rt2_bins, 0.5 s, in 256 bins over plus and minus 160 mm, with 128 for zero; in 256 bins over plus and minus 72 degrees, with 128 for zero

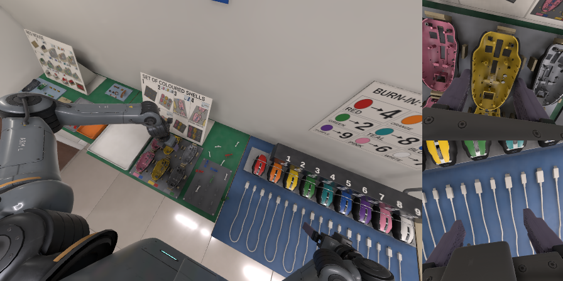R 296 -404 147, 34 0 -94, 0 -100 0, 94. L 384 352 68, 1 0 -100, -1 -100 0, 65. Base. Head 25 66. Camera 214 25 794, 37 17 -91, 42 -91 0

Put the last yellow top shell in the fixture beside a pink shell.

0 128 128 128 128 128 128 0 128 123 127 128 128 128 88 128 128 128 128 128
